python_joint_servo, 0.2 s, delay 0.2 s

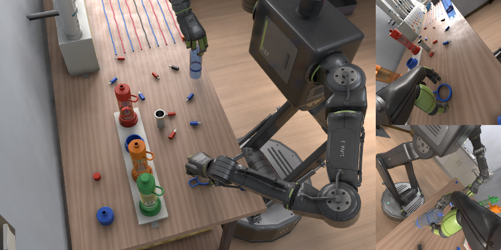R joints 83 101 -90 135 122 -72 -74, 219 -290 149, -1 0 -100, -17 98 0, 38, tips 15 20 124, 23 73 125, 6 74 125, -10 40 66, -21 39 60. L joints 71 55 -94 110 92 -43 -32, 399 135 27, 0 1 -100, -18 98 1, 61, tips 15 -9 124, 24 -85 126, 6 -84 125, -10 -40 66, -21 -40 59. Torso joints 410. Base. Camera 700 644 1120, -25 -53 -81, -90 43 0
right.servo_j([1.450, 1.767, -1.565, 2.349, 2.130, -1.252, -1.292])
right.gripper.move(0.038)
right.move_thumb(0.015, 0.020, 0.124)
right.move_index(0.023, 0.073, 0.125)
right.move_middle(0.006, 0.074, 0.125)
right.move_ring(-0.010, 0.040, 0.066)
right.move_little(-0.021, 0.039, 0.060)
left.servo_j([1.238, 0.958, -1.640, 1.919, 1.599, -0.748, -0.563])
left.gripper.move(0.061)
left.move_thumb(0.015, -0.009, 0.124)
left.move_index(0.024, -0.085, 0.126)
left.move_middle(0.006, -0.084, 0.125)
left.move_ring(-0.010, -0.040, 0.066)
left.move_little(-0.021, -0.040, 0.059)
torso.move(0.410)
base.move(0.000, 0.000, 0.000)

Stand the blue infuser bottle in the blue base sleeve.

right.servo_j([1.445, 1.768, -1.569, 2.348, 2.126, -1.246, -1.296])
right.gripper.move(0.035)
right.move_thumb(0.015, 0.019, 0.124)
right.move_index(0.024, 0.072, 0.125)
right.move_middle(0.006, 0.068, 0.125)
right.move_ring(-0.009, 0.040, 0.066)
right.move_little(-0.020, 0.039, 0.060)
left.move_thumb(0.015, -0.008, 0.124)
left.move_index(0.023, -0.085, 0.126)
